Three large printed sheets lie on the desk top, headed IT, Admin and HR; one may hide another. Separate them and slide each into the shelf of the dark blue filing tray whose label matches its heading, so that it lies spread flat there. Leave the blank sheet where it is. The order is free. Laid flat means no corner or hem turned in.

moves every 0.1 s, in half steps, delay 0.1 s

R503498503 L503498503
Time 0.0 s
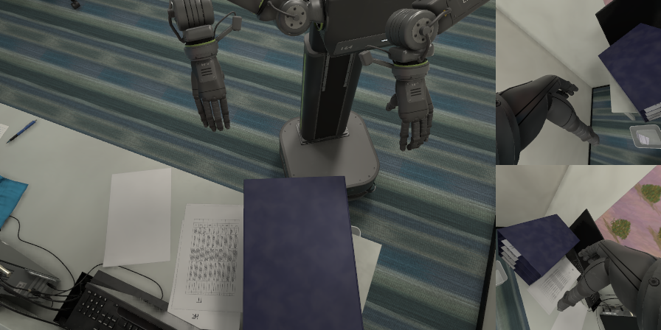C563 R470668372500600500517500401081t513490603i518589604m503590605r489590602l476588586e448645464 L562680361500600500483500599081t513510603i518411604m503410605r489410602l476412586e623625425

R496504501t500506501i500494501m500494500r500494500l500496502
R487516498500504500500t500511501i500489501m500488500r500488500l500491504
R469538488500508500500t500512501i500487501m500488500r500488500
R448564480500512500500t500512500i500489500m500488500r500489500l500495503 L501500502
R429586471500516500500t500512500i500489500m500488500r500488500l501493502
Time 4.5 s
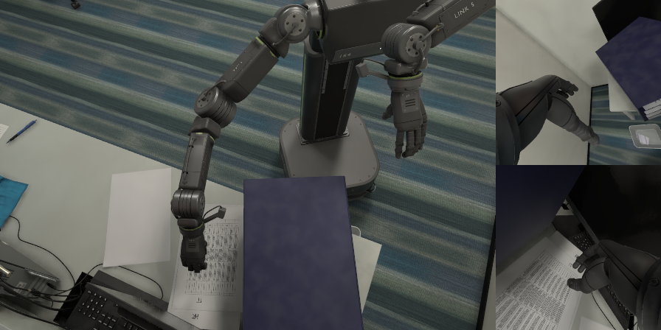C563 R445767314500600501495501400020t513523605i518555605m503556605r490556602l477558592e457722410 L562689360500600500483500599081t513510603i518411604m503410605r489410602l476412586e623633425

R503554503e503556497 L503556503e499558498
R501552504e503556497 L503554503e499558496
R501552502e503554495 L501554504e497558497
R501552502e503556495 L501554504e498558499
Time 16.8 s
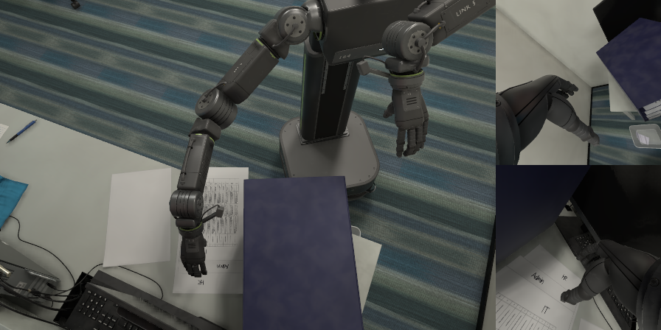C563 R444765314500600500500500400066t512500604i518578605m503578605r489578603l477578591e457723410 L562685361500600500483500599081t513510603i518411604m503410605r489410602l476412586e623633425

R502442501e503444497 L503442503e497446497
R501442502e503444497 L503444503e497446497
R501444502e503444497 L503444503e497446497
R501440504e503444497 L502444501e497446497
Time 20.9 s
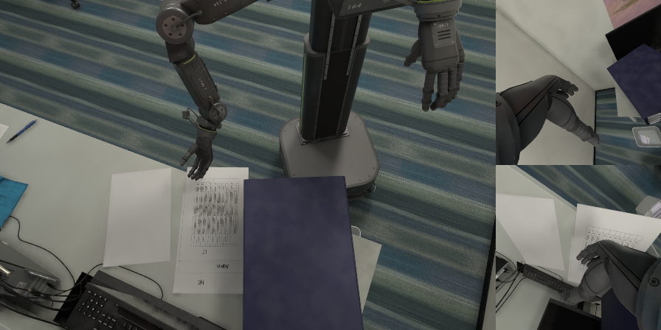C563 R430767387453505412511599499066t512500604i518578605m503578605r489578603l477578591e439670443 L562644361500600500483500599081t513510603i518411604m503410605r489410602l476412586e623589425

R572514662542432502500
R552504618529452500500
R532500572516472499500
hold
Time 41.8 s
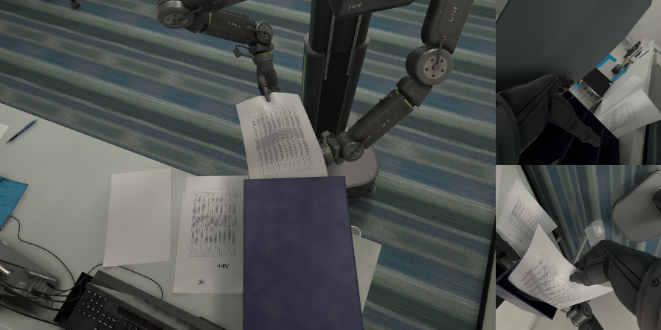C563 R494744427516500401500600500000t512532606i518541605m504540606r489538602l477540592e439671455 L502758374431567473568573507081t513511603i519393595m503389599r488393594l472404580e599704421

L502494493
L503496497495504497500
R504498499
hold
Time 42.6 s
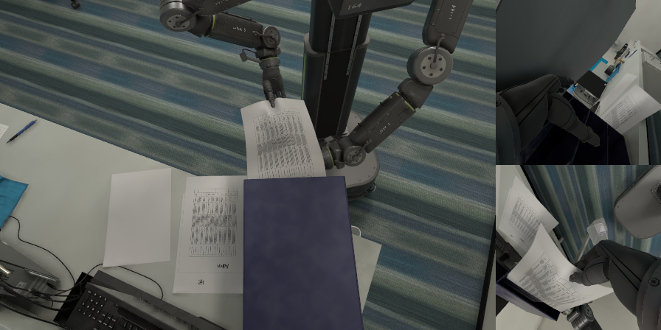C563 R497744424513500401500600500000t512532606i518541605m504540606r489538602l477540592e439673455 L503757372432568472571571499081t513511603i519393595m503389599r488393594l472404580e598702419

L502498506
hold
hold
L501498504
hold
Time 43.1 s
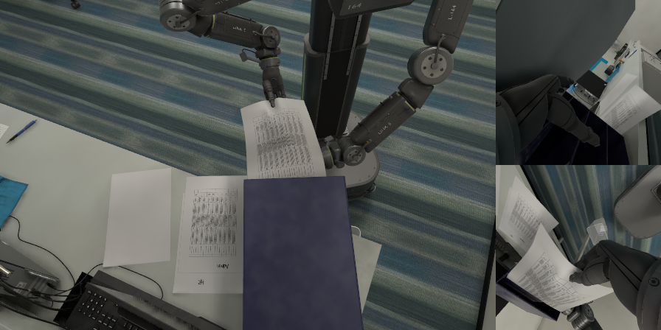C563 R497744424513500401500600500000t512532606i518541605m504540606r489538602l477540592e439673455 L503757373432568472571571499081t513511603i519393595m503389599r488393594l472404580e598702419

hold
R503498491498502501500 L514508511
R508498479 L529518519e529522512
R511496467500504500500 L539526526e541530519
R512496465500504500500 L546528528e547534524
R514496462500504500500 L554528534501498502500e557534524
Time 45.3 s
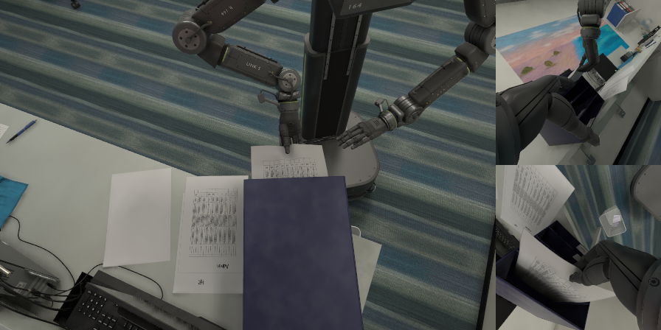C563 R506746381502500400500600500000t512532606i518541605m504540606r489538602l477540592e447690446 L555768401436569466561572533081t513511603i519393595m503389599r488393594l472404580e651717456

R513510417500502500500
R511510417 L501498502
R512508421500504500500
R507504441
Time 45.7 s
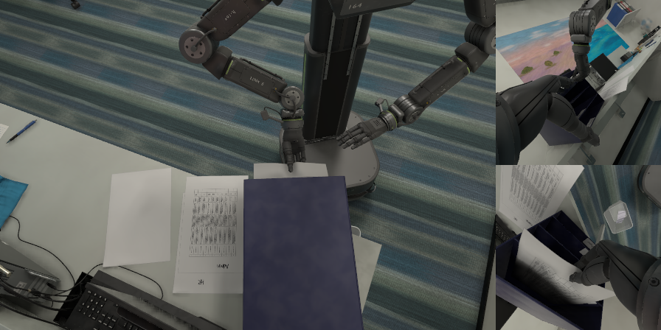C563 R508748368501500400500600500000t512532606i518541605m504540606r489538602l477540592e452695441 L555768401436569466561572533081t513511603i519393595m503389599r488393594l472404580e651717456

hold
hold
hold
hold
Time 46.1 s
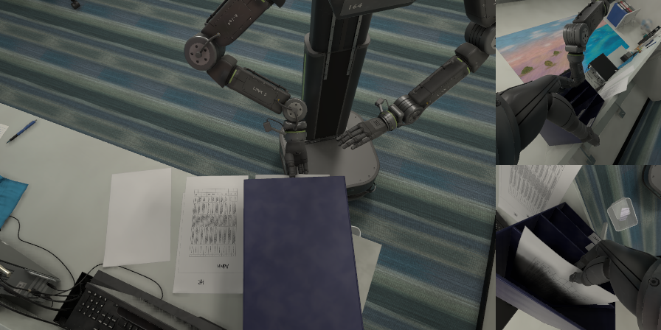C563 R508749362500500400500600500000t512532606i518541605m504540606r489538602l477540592e453696439 L555768401436569466561572533081t513511603i519393595m503389599r488393594l472404580e651717456

hold
hold
hold
hold
L501500502
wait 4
Rt501505498i499499499m499502499r500505501l499504501
Rt501497499i500508501m499510500r499512501l499511501
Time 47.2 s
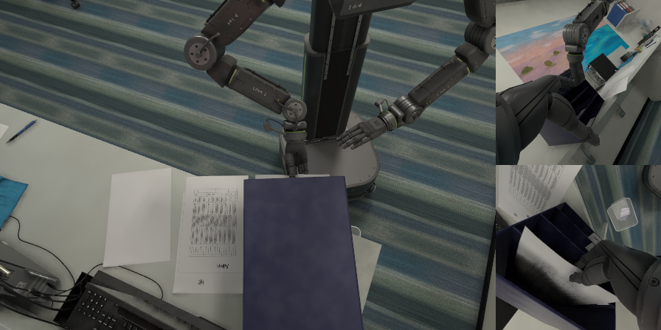C563 R508749362500500400500600500000t512532606i518541605m504540606r489538602l477540592e453696439 L555768401436569466561572533081t513511603i519393595m503389599r488393594l472404580e651717456

Rt501492499i499512501m500510499r500514501l500515500
Rt501491499i500515500m500512500r500513500
Rl500508499
Rt500497500i500505499
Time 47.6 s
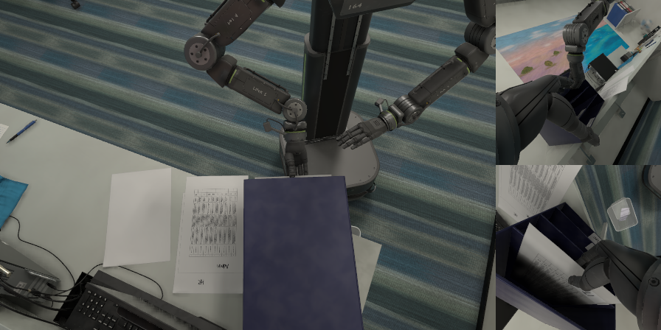C563 R508749362500500400500600500016t513525604i518553606m503553605r489554603l477554592e453696439 L555768401436569466561572533081t513511603i519393595m503389599r488393594l472404580e651717456

Rl500503500
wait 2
R500500500
R502502491
R501504481
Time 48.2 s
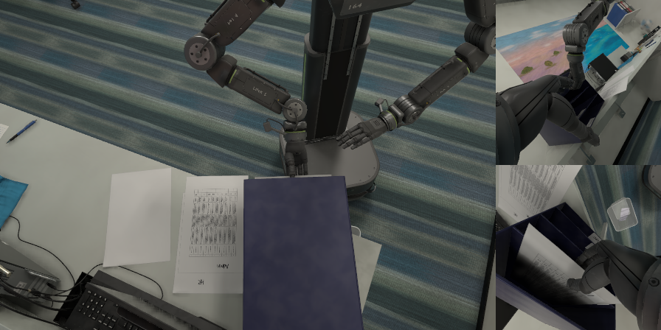C563 R508749362500500400500600500021t513523605i517556605m503556605r489556602l477558592e453696439 L555768401436569466561572533081t513511603i519393595m503389599r488393594l472404580e651717456

R500506473
R502508470
R502514479
R502516487
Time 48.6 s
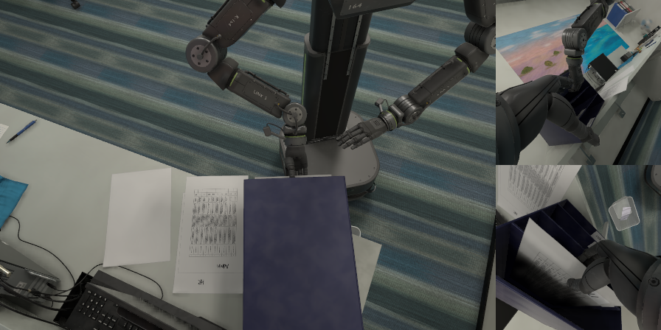C563 R508750358500500400500600500021t513523605i517556605m503556605r489556602l477558592e454697438 L555768401436569466561572533081t513511603i519393595m503389599r488393594l472404580e651717456

R501514496
R501508498
R501504489
R501500477
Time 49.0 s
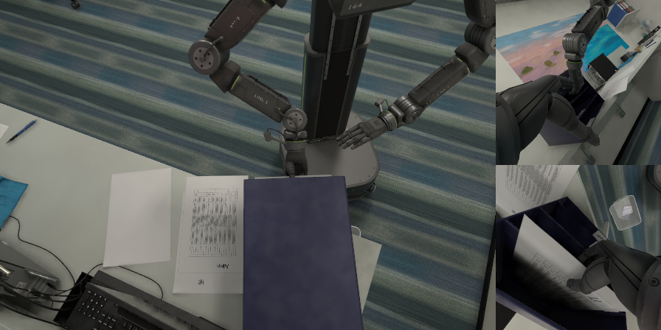C563 R508752356500500400500600500022t513521605i517556605m503556605r489556602l477558592e456699437 L555768401436569466561572533081t513511603i519393595m503389599r488393594l472404580e651717456

R500500466t500503500
R501498460t500504499
R501500460
R501498460t500505499
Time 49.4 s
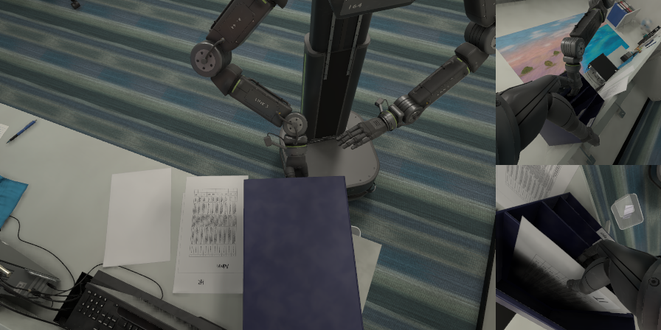C563 R508752351500500400500600500023t512520605i517556605m503556605r489556602l477558592e457699435 L555768401436569466561572533081t513511603i519393595m503389599r488393594l472404580e651717456

R501500460
R501496462t500505499
R502486472t500505499
R500476487t500506499
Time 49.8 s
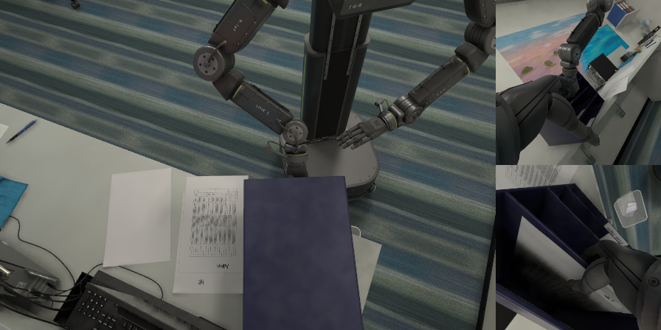C563 R508752344500500400500600500022t512521605i517556605m503556605r489556602l477558592e459700431 L555768401436569466561572533081t513511603i519393595m503389599r488393594l472404580e651717456

R501476510t501505499
R501482531t501500500 L501498502
R502490554t500497501
R499496573
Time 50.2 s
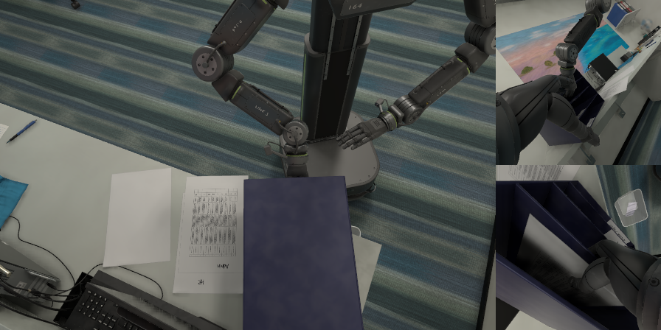C563 R509749345500500400500600500018t513526604i517556605m503556605r489556602l477558592e457698432 L555768401436569466561572533081t513511603i519393595m503389599r488393594l472404580e651717456

R499498586
R502498596
R501498600500502500500
R502498598
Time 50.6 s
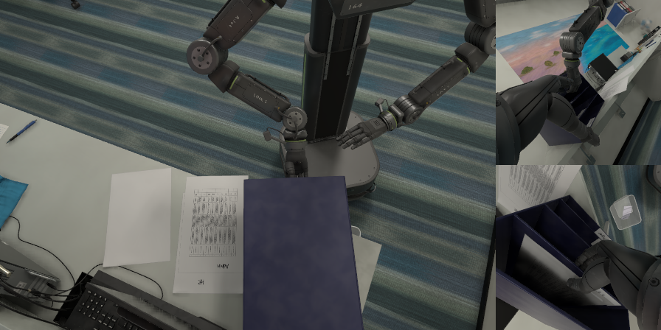C563 R508749357500500400500600500020t513523605i517556605m503556605r489556602l477558592e454697437 L555768401436569466561572533081t513511603i519393595m503389599r488393594l472404580e651717456

R501498573
hold
R501498518
hold
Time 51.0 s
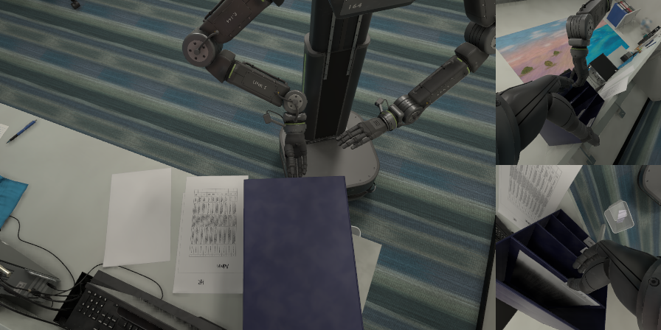C563 R508749369499500400500600500020t513523605i517556605m503556605r489556602l477558592e452695442 L555768401436569466561572533081t513511603i519393595m503389599r488393594l472404580e651717456

hold
hold
hold
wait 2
R501500502
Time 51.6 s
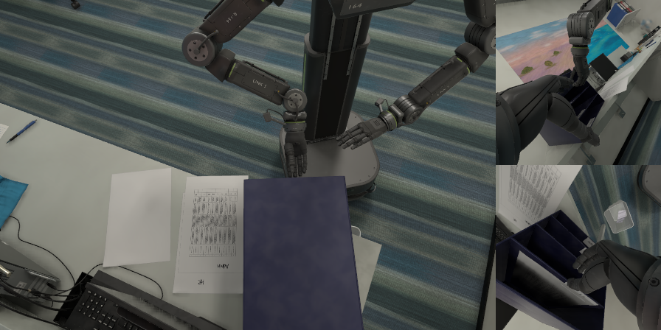C563 R508749369499500400500600500020t513523605i517556605m503556605r489556602l477558592e452695442 L555768401436569466561572533081t513511603i519393595m503389599r488393594l472404580e651717456

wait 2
R463510524510502499500t500498500i500502500m500502500r500502500l500502500
R426522545521506500500
R393534559529508500500
R381538561533512498500
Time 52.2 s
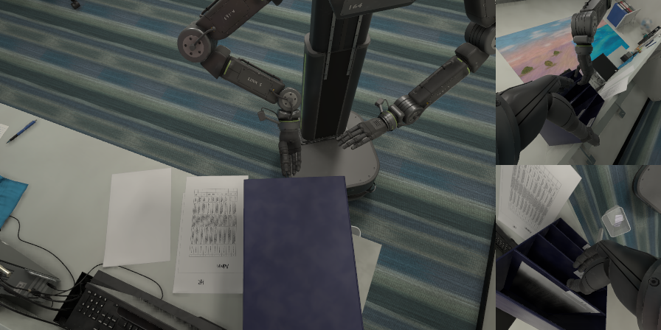C563 R500752374497508400500600508024t512521605i518557605m503557605r489558602l477560592e447688444 L555768401436569466561572533081t513511603i519393595m503389599r488393594l472404580e651717456

R377544550534514496500
R377548535534520494500
R376556519536524493500
R374562505536530493500
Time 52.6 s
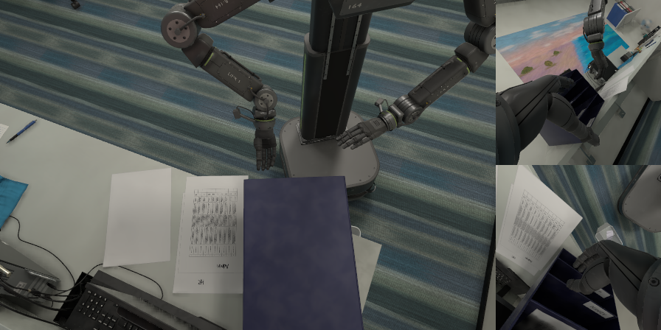C563 R480761381489527404505596526024t512521605i518558605m503558605r489558602l477560592e441675443 L555768401436569466561572533081t513511603i519393595m503389599r488393594l472404580e651717456

R374564496535532492500
R374566490535534492500
R376566489535534492500
R381568488533532492500
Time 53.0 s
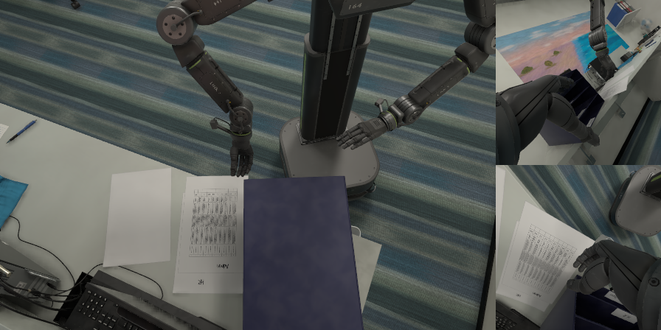C563 R459772380475545414514589543024t512521605i518558605m503558605r489558602l477560592e440673441 L555768401436569466561572533081t513511603i519393595m503389599r488393594l472404580e651717456

R402568481527526492500
R428570476521520494500
R458570471
R481568470
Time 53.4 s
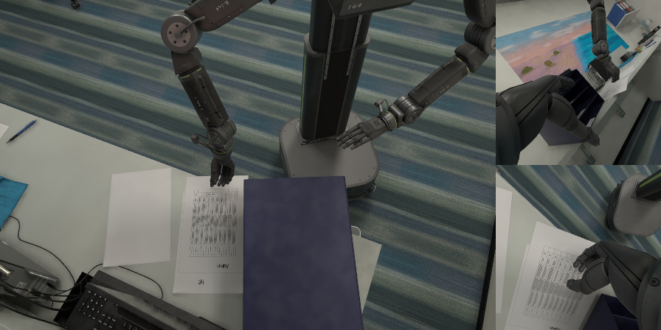C563 R445784377467557425523582552024t512521605i518558605m503558605r489558602l477560592e444680437 L555768401436569466561572533081t513511603i519393595m503389599r488393594l472404580e651717456

R496558478
R502544491
R503526510
R503510524
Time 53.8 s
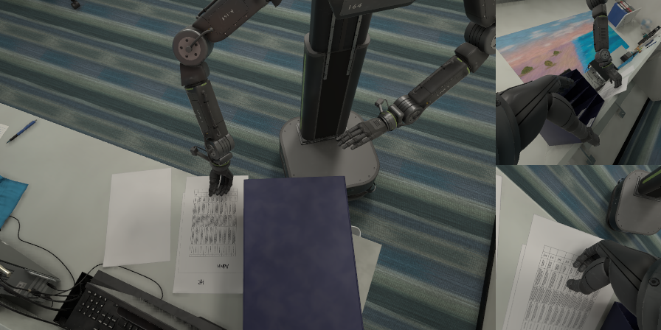C563 R445791374466557425524582552023t512521605i518558605m503555605r489558602l477560592e448686435 L555768401436569466561572533081t513511603i519393595m503389599r488393594l472404580e651717456

R501488525m500504501
R499470519m500507502
R500456513m500507502
R500452515496496501500m500503500
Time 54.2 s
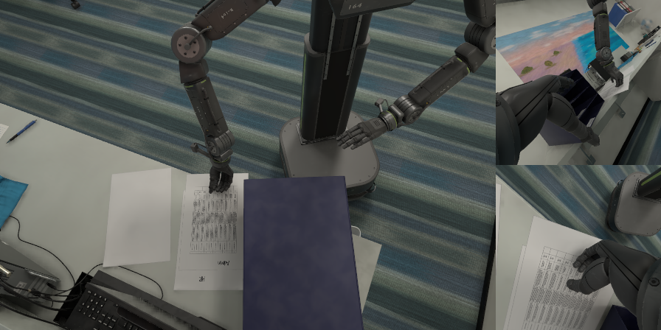C563 R445789377466558425524582552025t512521605i518558605m503559606r489558602l477560592e446684437 L555768401436569466561572533081t513511603i519393595m503389599r488393594l472404580e651717456

R500466534489488503500m500499500
R500484556481478506500
R502502575475470506500m500499500
R504512582470464505500
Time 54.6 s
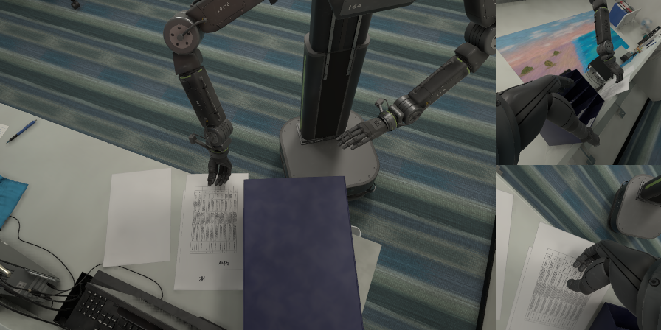C563 R444785383472551418517586547024t512521605i518558605m503558606r489558602l477560592e442679442 L555768401436569466561572533081t513511603i519393595m503389599r488393594l472404580e651717456

R505516586468462505500
R505516586468460505500
R505514586469460507500
R499512586469464507500
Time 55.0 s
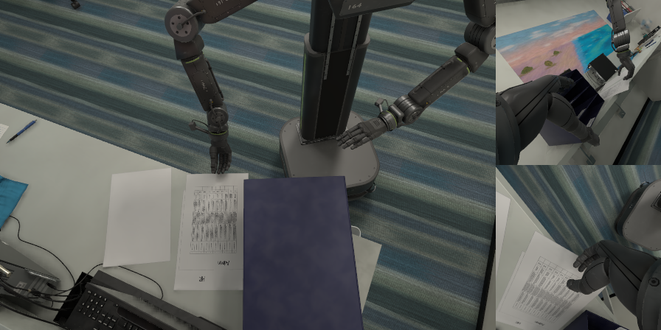C563 R447788395490535407508594534025t512521605i518558605m503558606r489558602l477560592e444684459 L555768401436569466561572533081t513511603i519393595m503389599r488393594l472404580e651716456

R490508572480474508500
R483504553
R486500531496496507500
R497500509
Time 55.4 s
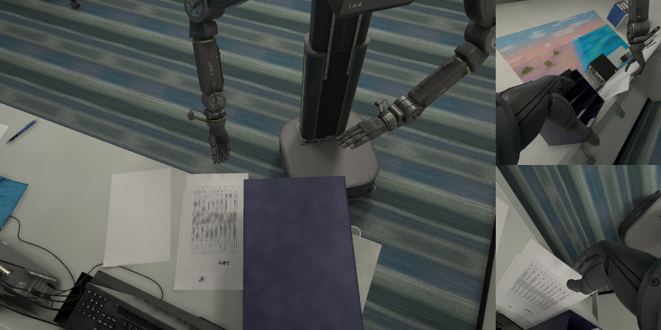C563 R445788404499527404501596527025t512521605i518558605m503558606r489558602l477560592e453692480 L555768401436569466561572533081t513511603i519393595m503389599r488393594l472404580e651716456

hold
hold
R500516487486498502500t500501500i500499500m500499500r501499500l500499500e586574535
R498536486475500501500
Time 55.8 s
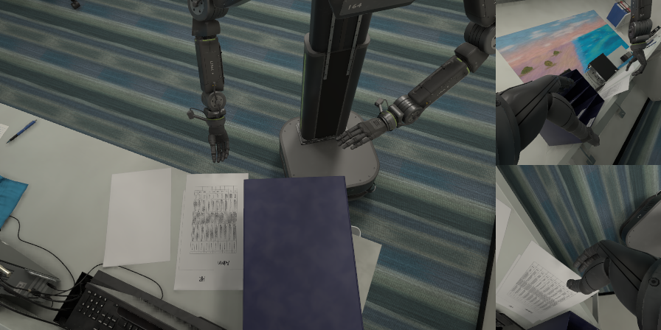C563 R445788404499526403500597526024t512521605i518558605m503558606r489558602l477560592e454693481 L555768401436569466561572533081t513511603i519393595m503389599r488393594l472404580e651717456

R500556487465500500500
R506562492462502499500
R514556485466502500500
R516542470475502499500
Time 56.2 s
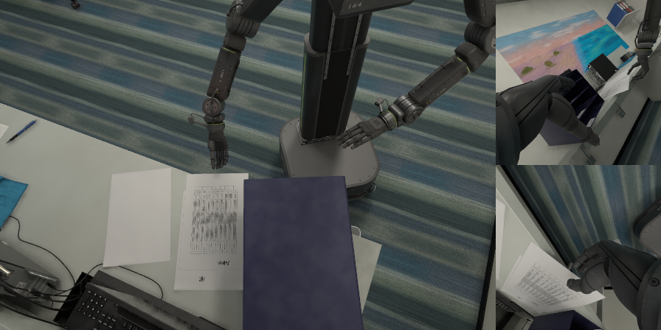C563 R444795401499509400500600509023t513522605i517557605m503557605r490557602l477559592e478713483 L555768401436569466561572533081t513511603i519393595m503389599r488393594l472404580e651716456

R511524459
R505510455492500500500
R501500454
R500496458
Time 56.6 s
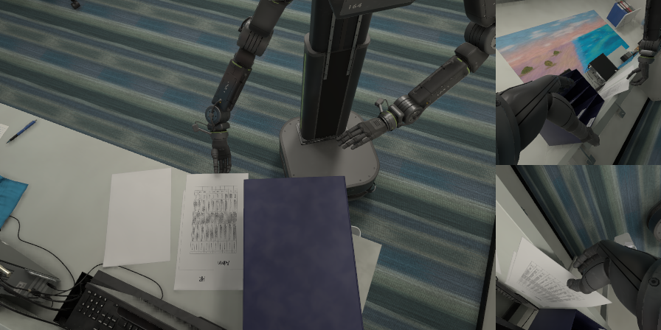C563 R445799395499500400500600500023t513522605i517557605m503557605r490557602l477559592e486720472 L555768401436569466561572533081t513511603i519393595m503389599r488393594l472404580e651717456

R501494468
hold
hold
hold
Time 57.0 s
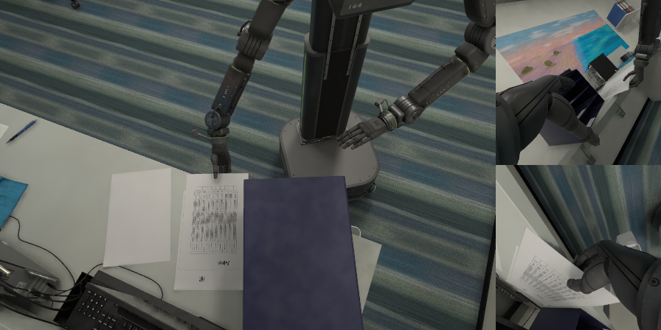C563 R445799390499500400500600500023t513522605i517557605m503557605r490557602l477559592e485720468 L555768401436569466561572533081t513511603i519393595m503389599r488393594l472404580e651717456

hold
hold
R500498500e486494502
Re472486504
Re460480506
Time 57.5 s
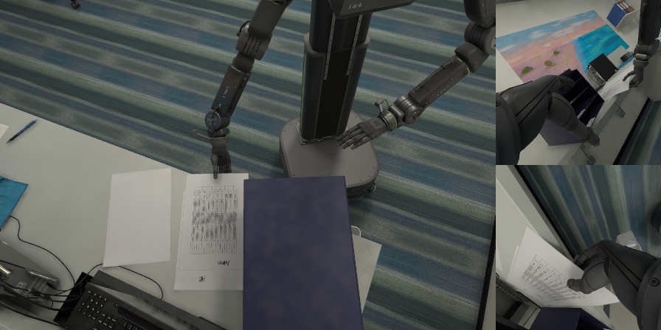C563 R445799390499500400500600500023t513522605i517557605m503557605r490557602l477559592e485720468 L555768401436569466561572533081t513511603i519393595m503389599r488393594l472404580e651717456

Re456478505
Re455478503
Re456478499
Re459478496
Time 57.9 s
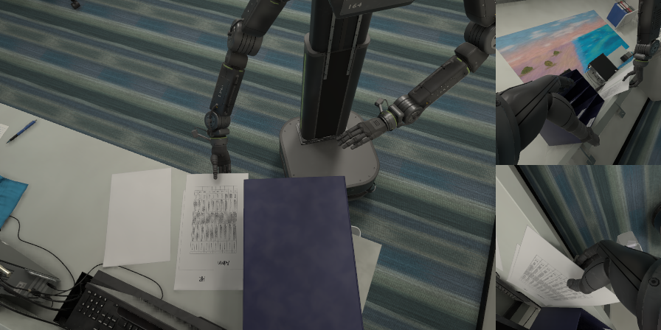C563 R445799390499500400500600500023t513522605i517557605m503557605r490557602l477559592e477716469 L555768401436569466561572533081t513511603i519393595m503389599r488393594l472404580e651716456

Re460480493
Re464480490
Re467482489
hold
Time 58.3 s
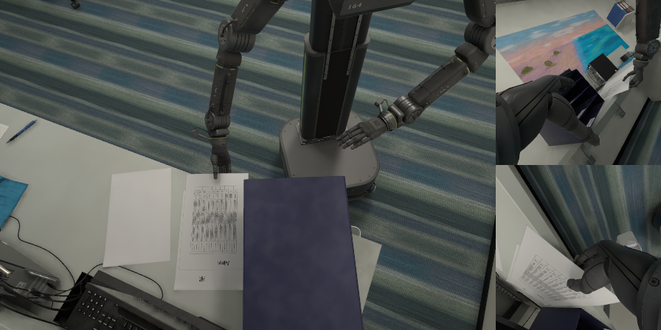C563 R445799390499500400500600500023t513522605i517557605m503557605r490557602l477559592e471713467 L555768401436569466561572533081t513511603i519393595m503389599r488393594l472404580e651716456

hold
hold
hold
hold
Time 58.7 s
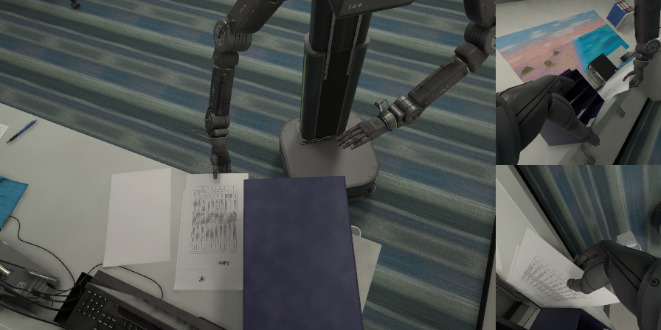C563 R445799390499500400500600500023t513522605i517557605m503557605r490557602l477559592e470712467 L555768401436569466561572533081t513511603i519393595m503389599r488393594l472404580e651716456

hold
Rt500505500i500495500m500494500r500495500l500495500
hold
Rt500506500i500495500m500494500r500494500l500494500
Rt500505500i500495500m500494500r500494500l500494500
Rt500505500i500495500m500494500r500494500l500494500
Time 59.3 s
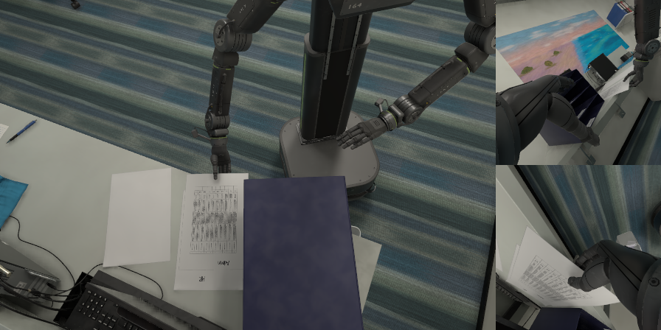C563 R445799390499500400500600500013t513527605i517552605m503551606r490552602l476554592e470712467 L555768401436569466561572533081t513511603i519393595m503389599r488393594l472404580e651716456

Rt500505500i500495500m500494500r500494500l501494500
Rt500505500i500495500m500494500r500494500l501494500
Rt500506500i500494500
Rt500506499i500494499m500494499r500494499l500494499
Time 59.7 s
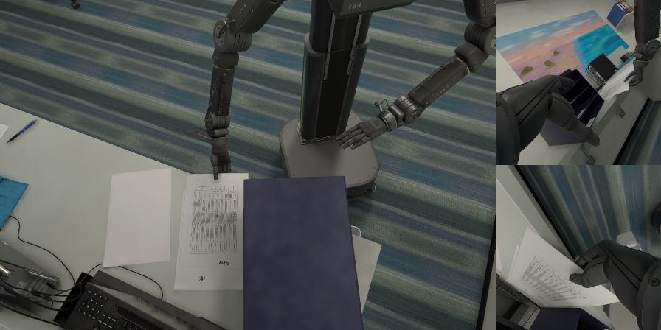C563 R445799390499500400500600500000t513533605i518546606m503544606r490544603l477546592e470712467 L555768401436569466561572533081t513511603i519393595m503389599r488393594l472404580e651716456

Rt500508499i500494498
Rt500507498i500496499m500497499
Rt500509497i499495498m501498498
Rt501511497i499493498m501496498
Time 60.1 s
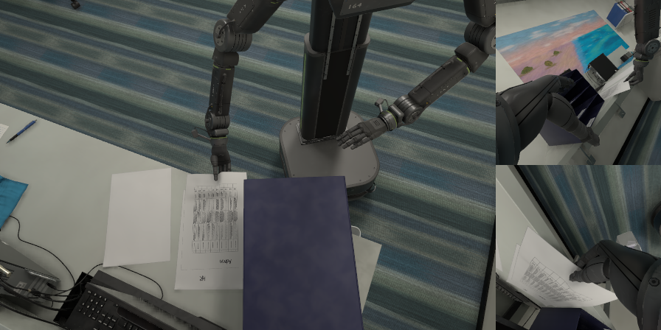C563 R445799390499500400500600500000t513533606i518544606m503541606r490539602l477541591e470712467 L555768401436569466561572533081t513511603i519393595m503389599r488393594l472404580e651716456

hold
hold
hold
hold
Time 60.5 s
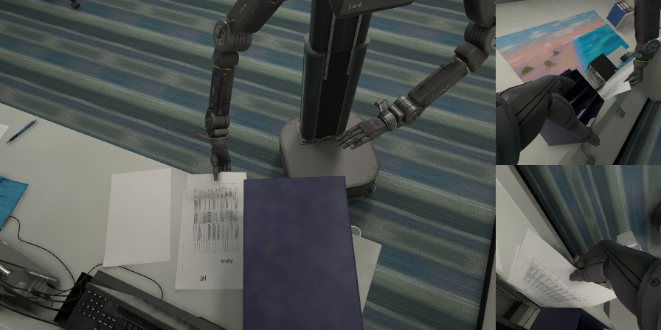C563 R445799390499500400500600500000t513534606i518544606m503541606r490538602l477540591e470712467 L555768401436569466561572533081t513511603i519393595m503389599r488393594l472404580e651716456

hold
Re507504504
Re519512507
Re528516510
Re534520511
Re538522509
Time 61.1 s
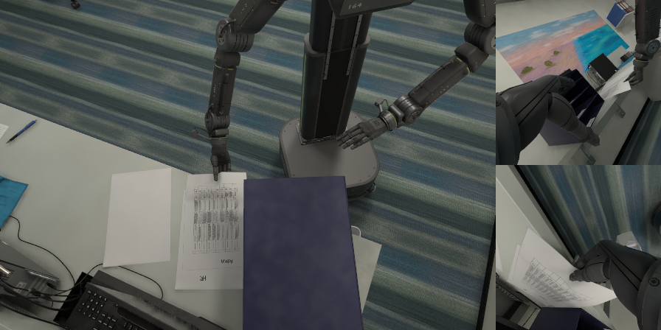C563 R445799390499500400500600500000t513534606i518544606m503541606r490538602l477540591e473714468 L555768401436569466561572533081t513511603i519393595m503389599r488393594l472404580e651716456

Re542522506
Re544522501
Re548524498
R500494506504502499500e540516509
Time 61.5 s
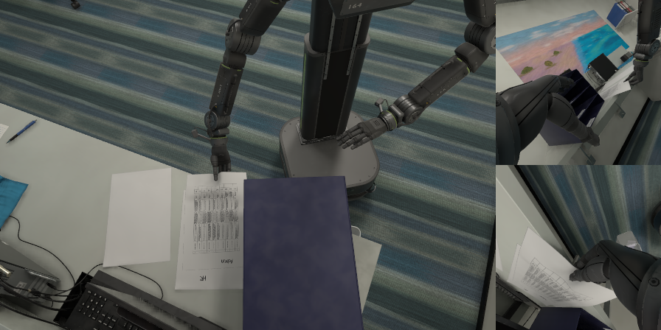C563 R445799390499500400500600500000t513534606i518544606m503541606r490538602l477540591e480718469 L555768401436569466561572533081t513511603i519393595m503389599r488393594l472404580e651716456

R497470526516504499500e496482562
R496440541529508500500
R499418552535508500500
R511410557536510495500
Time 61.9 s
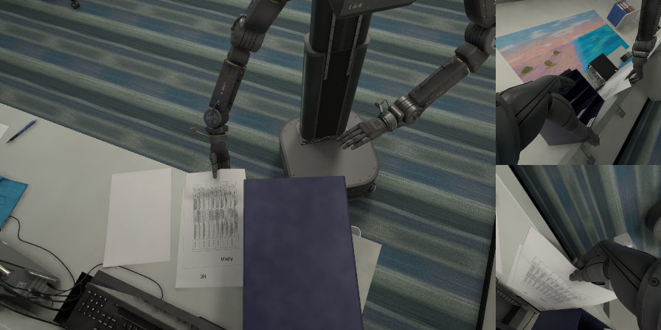C563 R443794393496510401500600510000t513534606i518544606m503541606r490538602l477540591e472710480 L555768401436569467561572533081t513511603i519393595m503389599r488393594l472404580e651716456

R518412566538510493500e285274437
R516414575543512491500m500496498
R508418577546512494500
R511422570545510497500e424320310
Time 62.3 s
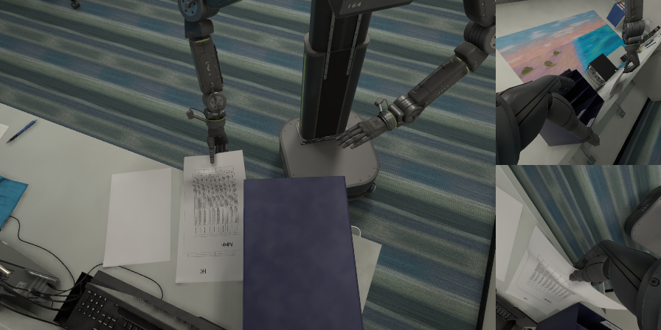C563 R445780402492529405504596529000t513534606i518544606m503540606r490538602l477540591e441676468 L554768401436569466561572533081t513511603i519393595m503389599r488393594l472404580e651716456

R508436569e465362308
R503456572508496500500e488418364
R496474578488490502500e500470450 L501500504
R496484583475484501500e500504513 L499500511500502500500
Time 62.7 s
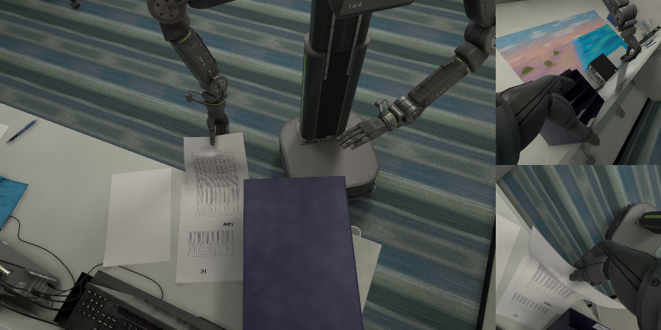C563 R446771413490543410505590543000t513533606i518544606m503540606r490538602l477540591e437659446 L555768401436569466561572533081t513511603i519393595m503389599r488393594l472404580e651716456

R501490587471482500500 L499504525
R503490587468482499500 L499506540499504502500
R513488578471482500500 L500510550499506502500
R525484568473482500500 L501514558499506502500
